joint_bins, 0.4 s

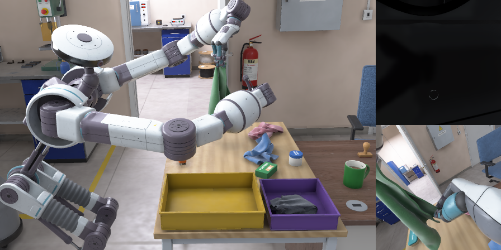R joints 121 21 -77 68 139 -66 2, 791 146 212, -70 48 -53, 57 82 0, 0, tips 19 44 154, 25 65 155, 5 62 155. L joints 139 33 -67 71 131 -111 -65, 730 139 405, 0 0 -100, 57 82 0, 0, tips 24 -45 154, 32 -63 155, 6 -59 154. Torso joints 281. Base. Camera 621 -1490 757, -3 93 -37, 100 2 -3

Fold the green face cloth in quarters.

128 128 128 128 128 128 128 0 128 128 128 128 128 128 128 128 128 128 128 128 128 128 128 128 1 128 128 128 128 128 128 128 128 128 128 128 128 128
